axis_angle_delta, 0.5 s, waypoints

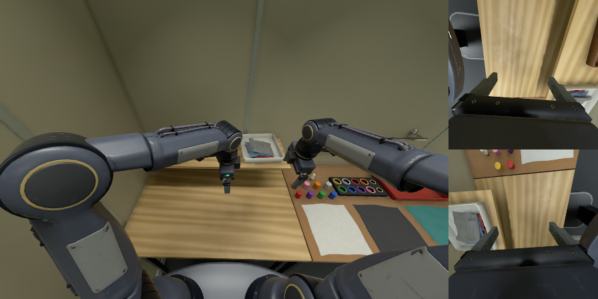R 437 -264 372, 17 2 -99, -99 0 -17, 110. L 418 -12 366, 15 -2 -99, 99 0 15, 110. Base. Head 0 42. Camera 56 -1 835, 74 0 -67, 0 -100 0

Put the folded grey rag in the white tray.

right position: -7.2 0.7 -3.7; rotation: -0.09 1.00 0.00 5.9
left position: -6.3 8.9 -3.5; rotation: 0.20 0.98 0.07 5.2
base: 0.0 0.0 0.0
head: 0.0 0.1
